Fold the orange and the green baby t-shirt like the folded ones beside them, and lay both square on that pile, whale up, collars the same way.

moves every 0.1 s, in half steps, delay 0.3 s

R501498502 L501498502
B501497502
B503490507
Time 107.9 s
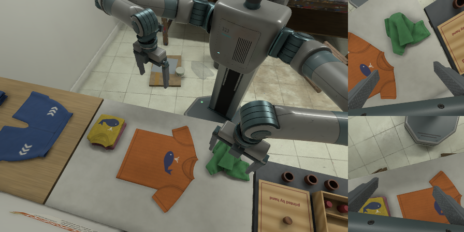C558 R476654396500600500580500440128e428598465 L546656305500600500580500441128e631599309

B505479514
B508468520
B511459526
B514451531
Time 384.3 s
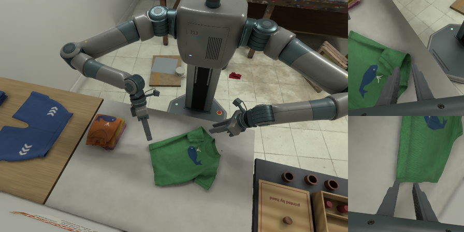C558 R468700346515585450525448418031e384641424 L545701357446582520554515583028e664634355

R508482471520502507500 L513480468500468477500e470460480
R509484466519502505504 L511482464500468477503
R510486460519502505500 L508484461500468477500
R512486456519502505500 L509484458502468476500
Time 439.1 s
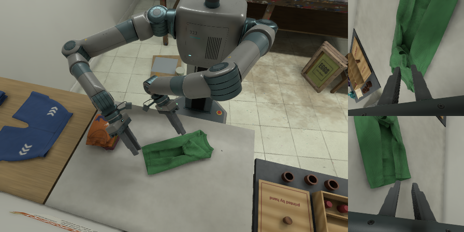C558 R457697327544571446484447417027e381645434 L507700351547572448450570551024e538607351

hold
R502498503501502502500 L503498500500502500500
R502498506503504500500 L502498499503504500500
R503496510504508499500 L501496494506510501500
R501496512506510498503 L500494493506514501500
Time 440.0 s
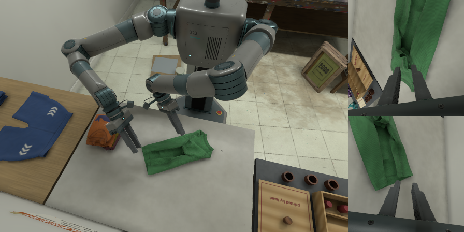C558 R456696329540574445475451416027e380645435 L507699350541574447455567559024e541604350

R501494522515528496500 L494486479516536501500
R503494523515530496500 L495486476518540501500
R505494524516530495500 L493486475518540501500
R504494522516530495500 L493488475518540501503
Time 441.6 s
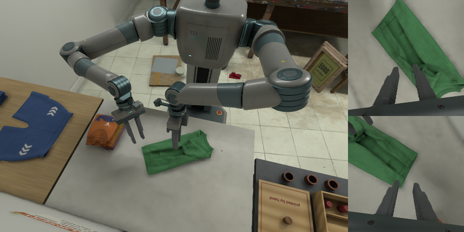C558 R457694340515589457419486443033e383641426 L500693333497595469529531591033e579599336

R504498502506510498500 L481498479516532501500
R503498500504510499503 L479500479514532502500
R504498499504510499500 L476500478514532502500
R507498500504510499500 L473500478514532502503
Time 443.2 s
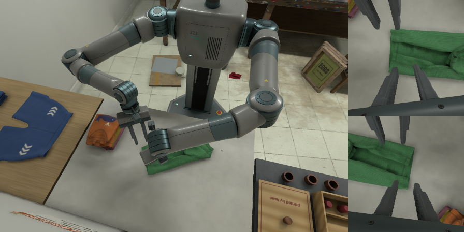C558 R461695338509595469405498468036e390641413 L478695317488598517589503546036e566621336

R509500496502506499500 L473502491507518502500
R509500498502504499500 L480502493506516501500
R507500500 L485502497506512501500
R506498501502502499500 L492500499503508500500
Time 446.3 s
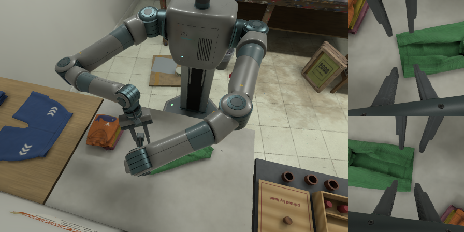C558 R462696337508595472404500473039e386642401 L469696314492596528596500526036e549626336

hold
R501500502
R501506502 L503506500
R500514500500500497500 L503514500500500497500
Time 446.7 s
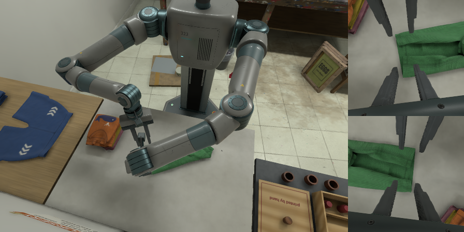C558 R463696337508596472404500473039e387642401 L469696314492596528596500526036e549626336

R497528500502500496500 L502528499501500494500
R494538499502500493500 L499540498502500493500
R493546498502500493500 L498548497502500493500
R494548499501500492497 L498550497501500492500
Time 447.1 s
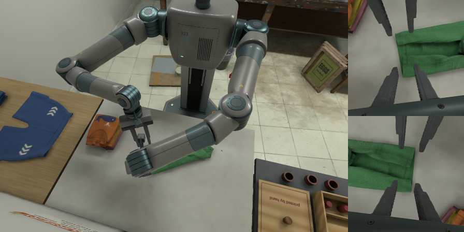C558 R463699336509596472404502473039e386644402 L469699313494596528596499526036e547627337

R497546500501500492500 L499546498501500492500
R497544500501500492500 L501542502501500492500
R499540498502500493500 L503538500502500493500
R501536502 L503536500501500494500
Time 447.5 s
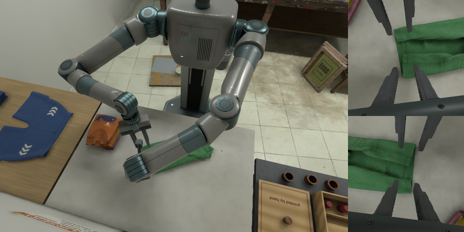C558 R461706336513595473404506473036e385648405 L468706312498595530596494526036e542632339

R503530500 L504532502
R502528503 L504528502
R503520500 L504520505
R501512502 L504514505
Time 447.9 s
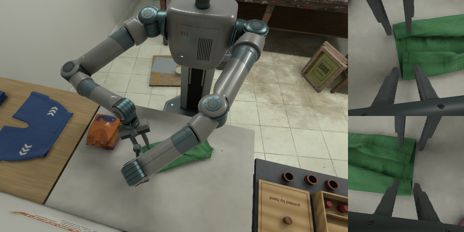C558 R461714336517595475404510473036e385653408 L468714312502595531596489526036e533638344

R501506502
hold
hold
R504500502500500500497 L505500504500500500497
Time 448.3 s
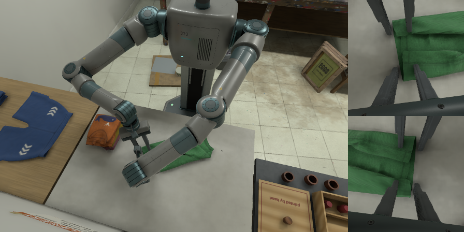C558 R461717336517595475404510473036e385655408 L468717312502595531596489526036e533639344

R507500502500500500493 L508500504500500500493
R508500504 L509500506
R510500503500500500496 L511500504500500500495
R510500503 L511500504
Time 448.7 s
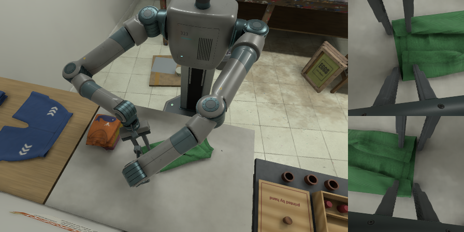C558 R461717336517595474404510473029e385655408 L468717312502595531596490526029e533639344

R508500504500500500496 L511500504500500500496
R508500504
R507500502500500500496 L508500504500500500496
R508500504 L509500506
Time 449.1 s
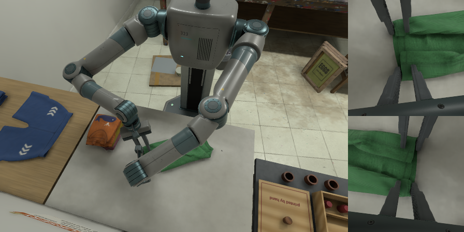C558 R462717336517595474404510473021e385655408 L469717312502595531596489526021e535639343

R507500502500500500496 L509500506500500500496
R510500503 L511500504
R510500503500500500493 L510500503501500502493
R511500504500500500493 L511500504501500502493
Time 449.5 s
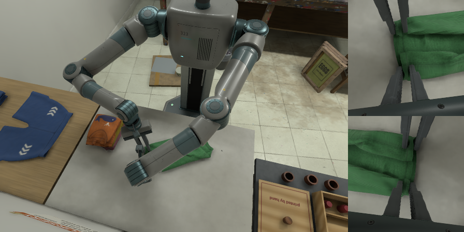C558 R463717336518595474404510473014e385655407 L470717313503595531596489526013e536639342

R511502504 L512502503
L511502504
hold
L505502504500498500490
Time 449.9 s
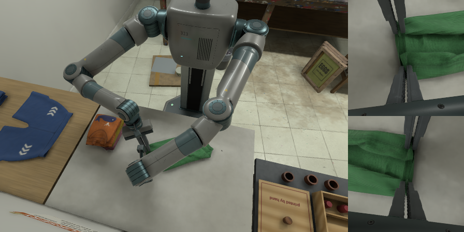C558 R464717337518595474404511473006e386655407 L471717313502595531596489526005e538639341

hold
hold
hold
R503498500501500502500 L505498504498500501500
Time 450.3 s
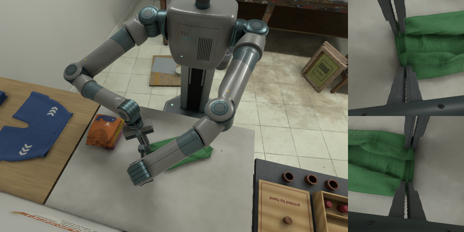C558 R465717337518595474404511473006e386656407 L472717313502595531596489527004e540639340

R504494502500500503500 L505494504
R506486501499500506500 L507486502498500504500
R507478502498500507490e508484484 L510478503498500507500
R511468504499500508500e510476477 L511468504497500510500
R514462505498500511500 L515462506498500511500
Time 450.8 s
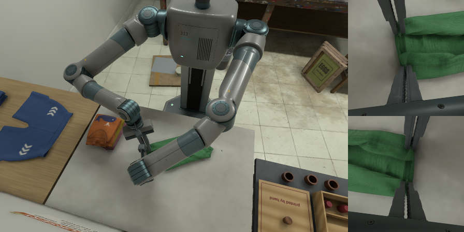C558 R465717337517595474404510473006e386655406 L472717313501595530596490527004e542638339

R518456507497500512500 L518456507498500514500
R520454507497500515500 L522454509497500515500
R524454509497500515500 L527452509497500515500
R530452510495500516500 L531452511497500515500
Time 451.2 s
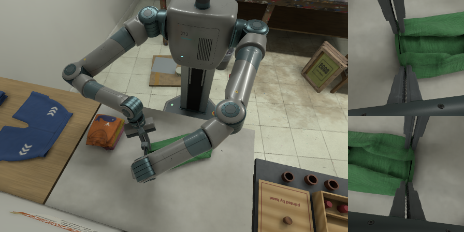C558 R466712337512596473404504473005e388651402 L474712314496596529596496527004e552634335

R534454512495500516500 L534452512497500515500
R537456512495500516500 L535456513497500515500
R540462513497500515500 L538460514498500517500
R541466514497500515500 L541464514498500517500
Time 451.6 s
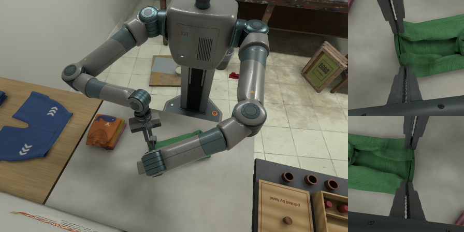C558 R470705338504596471404496473005e392647396 L477705315489596526596504527004e563631332

R544470514497500515500 L544468514497500515500
R547472515497500515500e558470448 L547472515497500512500e576490500
R544476514497500512500e555460453 L544478514497500512500e570492500
R538480514498500511500e545450460 L540482513498500511500
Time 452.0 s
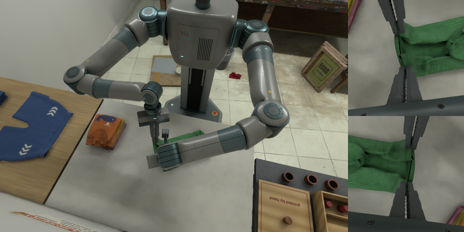C558 R477697341494595468405485473004e402642386 L484697317478595524595515527004e581628329

R531486511499500508500e537452469 L531486511
R522490509e527458479 L522490509499502506500
L512494506
hold
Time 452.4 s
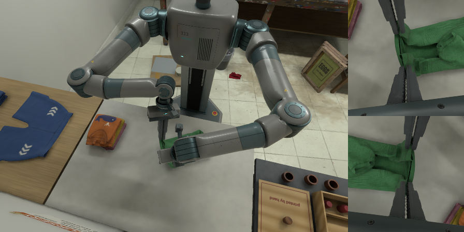C558 R484693343487593466406477474004e411634378 L492694319471593522594523526004e593626329

hold
hold
hold
R501498502498500501500
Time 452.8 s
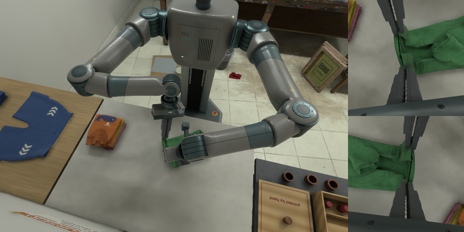C558 R487693343486593466407476474004e412631377 L494693320470593522594524526004e596626330

R500500503 L497500502
hold
hold
L498498501
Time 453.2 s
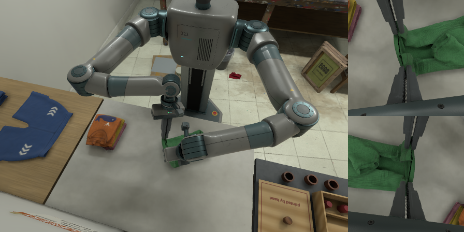C558 R487693343486593466407476474004e412631377 L494693320470593522594524526004e596626330

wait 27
R505498504 L505496504
R509496506500500503500 L511496504500500503500
R519494508498500504500e522490486 L518494507498498504500
R526494511498500507500e536474478 L524494509498500507500
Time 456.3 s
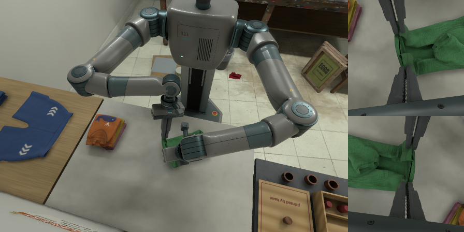C558 R486693343486593465407476474004e412631377 L493693320470593522594524526004e595626330

R534494512497500510500e547458472 L533494510497500510500
R540494513498500511500e561444468 L541496514497500510500
R547494515498500511500e573442467 L547496515497500512500
R551496517497500512500e580452467 L549496518497500512500
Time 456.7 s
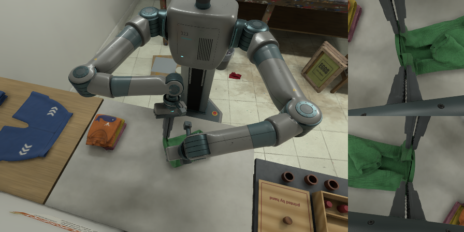C558 R490692344483592465407473474004e418627373 L496692321468592521593527526004e601626330

R552498518497500512500e584458469 L551498517497500512500
R552500518497500512500e589456472 L552502518497500512500
R552506518497500512500e596466475 L552506518497500512500
R552510518497500512500e594466479 L552510518497500512500
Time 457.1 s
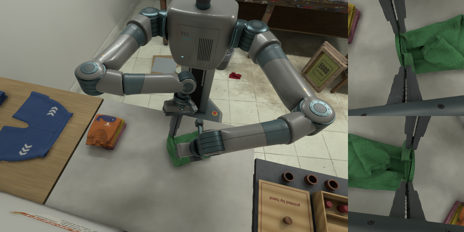C558 R498692347476590463409466475004e432618367 L505692323461590519591534525004e615629333

R552516518496500511500e599474482 L551514517497500512500
R551518517496500511500e595480486 L551520517497500512500
R548522516496500511500e594496489 L548520516497500512500
R545522516497500512500e591498491 L543522517497500512500
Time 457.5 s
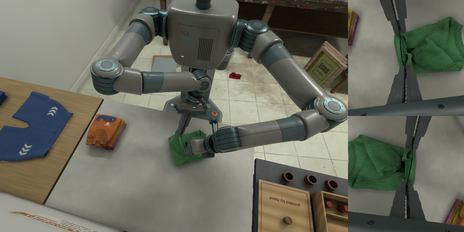C558 R507693349470587461412458475004e449611363 L514693326454587517588541524004e628632338

R542524516497500512500e593486497 L541524514497500512500
R539524515497500512500e589496498 L538526514497500512500
R538528514496500511500e583510500 L537530512497500512500
R535530513497500510500 L534530512496500511500
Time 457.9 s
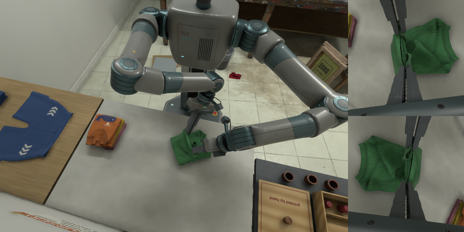C558 R515697352464584460415452476004e462610361 L521697328448584516585548524004e637635342

R531534511497500510500 L531532511497500510500
R528532511497500510500 L528530511497500510500
R523528510496500508500 L522528509499500508500
R519524508498500507500 L518524507498500507500
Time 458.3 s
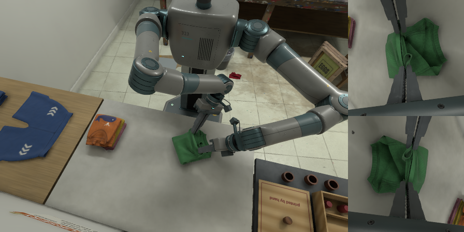C558 R523703354457580458419445478004e480612361 L529703330441580514580555522004e649641350

R512518506498500504500 L512518506
R506512505 L508512504498500504500
R502506503498500501500
hold
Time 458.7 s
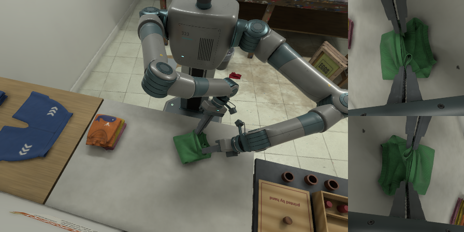C558 R527708355453577457422441479004e488616362 L533708331438577513578559522004e653644354

L500498503
hold
hold
hold
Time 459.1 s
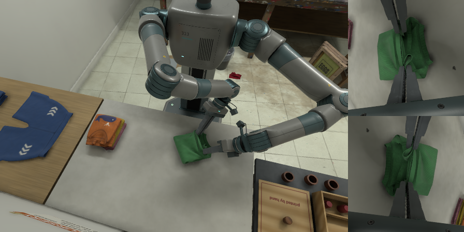C558 R528709355452576456423440479004e489617362 L534709331436576513577560522004e654645355

hold
R497498502 L497498502
hold
hold
L497498502
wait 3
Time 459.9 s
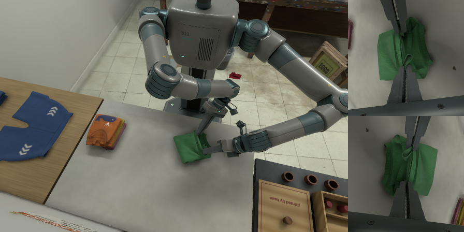C558 R527709355452576456423440479004e489617362 L534709331437576513577560522004e654645355

R498498501500500500510 L498498501500500500510
R498498501500500503503 L497498502500500500504
R497498502500500503504 L497498502498500501507
hold
R497498502498500501505 L500498503498500501511
hold
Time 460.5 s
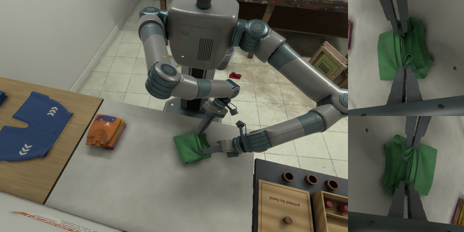C558 R527709355452576456423439479010e489617362 L534709331436576513577560521004e654645355

R501500502 L500498503500500503500
R508500504 L508500504
R518502507 L518502507
R526502511 L526502511
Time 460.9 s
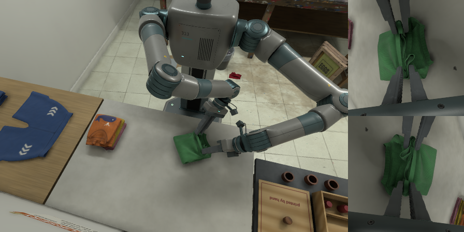C558 R527709355451575456424439479015e490617362 L534709331436576512576561521015e654645355

R532502513e525520503 L531502511499500498503
R530500513502500499500e520526503 L530500510500500497500
R526498511502500496504e504524499 L527498509501500494505
R520490507502500493500 L522490509503500490500
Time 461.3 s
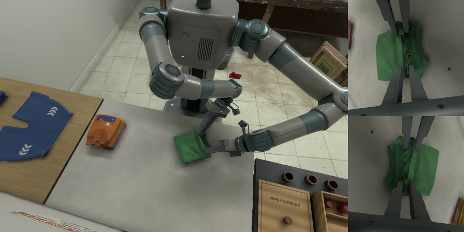C558 R530710356451575456424439479015e492618362 L537710332435575512576562521015e657645357

R518482507502500489500 L517480509503500488506
R518472507503500488500 L516472508503500488500
R515466506503500488504 L515466506503500488500
R512464506503500488500 L512464506504500489500
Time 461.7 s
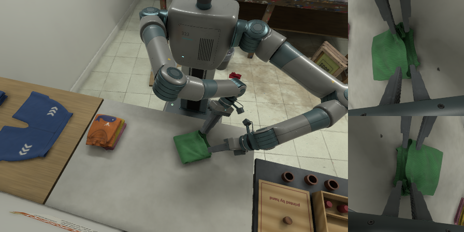C558 R536709357454578457422442479019e494621362 L542709334439578513578558522022e660643359

R508466507503500490500 L508466504503500490500e493474490
R504474505501500492500 L504472505502500493500
R502480503 L502480503501502494503
R501488502 L501488504
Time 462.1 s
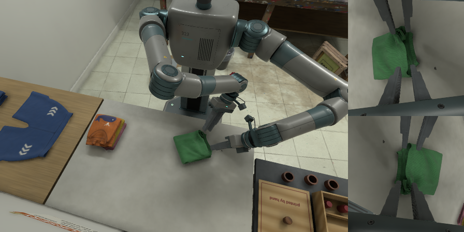C558 R538703358460582459418448477023e490617362 L545703334444582515582552523022e659639359

hold
hold
hold
hold
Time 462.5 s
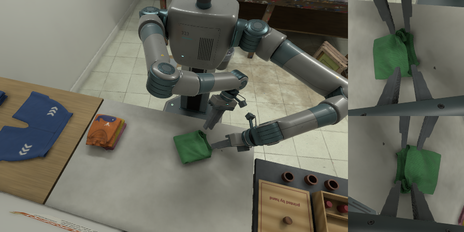C558 R539701358461583459417450477023e489616362 L545701334446583516584550523025e659637358

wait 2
R497498502502500499500 L500496503500498500500
R496496501503500498500 L500494503
R493494498505500496500 L501490502
R492490496504500495503 L502486499498498501500
R488490494505500494500 L504482499
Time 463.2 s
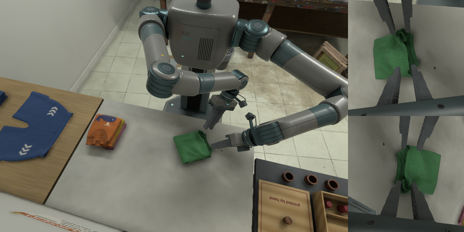C558 R539701358462583459416450477023e489616362 L545701334446583515583550523025e659637358

R485488494507500492500 L504478499498498501503
R483486491508502491500 L506476498498496501500
R482486489510502490503 L508474494500496503500
R478488487513502488500 L510470490500496503500
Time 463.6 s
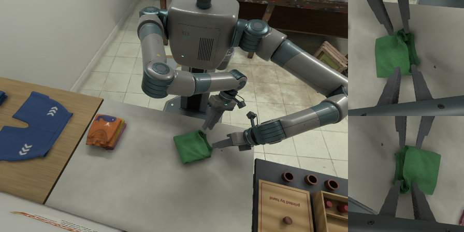C558 R537699357465586462415454475026e483615361 L546698334445582514583551524028e660636359

R475488484513502488500 L512468489500496503500
R473490481513502485500 L512466486497494502500
R473492481513502485504 L513466485497494502504
R470494480513502485500 L515468483496490505500
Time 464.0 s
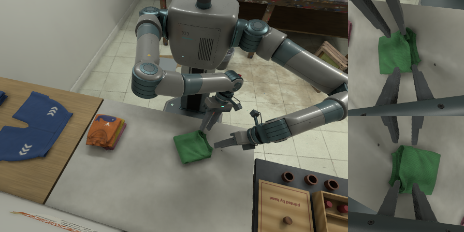C558 R533697354470590469411462473029e473615360 L548693332444582512581552526028e662635361

R470498477515502486500 L517468479498488507505
R465502474515502486500 L519468475494484509500
R463504471516502485503 L523466467493482510503
R459506469515502483500 L522466463493480510500
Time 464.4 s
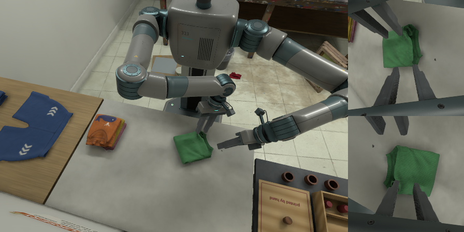C558 R528696350478595477408472472033e460616361 L551688329441580508578555529035e665633364

R459510466515502483500 L524466459493478510503
R460514467513502485500 L523468457493478510500
R464514469513502485503 L523472457492478513503
R470514477513502485500 L519476458492478513500
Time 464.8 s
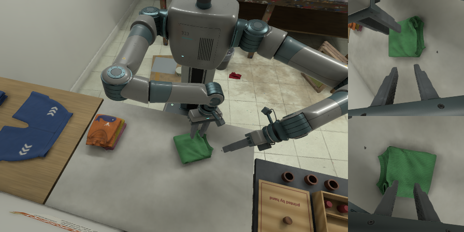C558 R522698345487598487406484471036e447620362 L555682322436576497571561536041e670632369

R477514483515502486500 L515482461492478513500
R486516491512500489500 L509486468493480510500
R492516496508500491500 L505492474494484509505
R497518500 L501496479495486506500
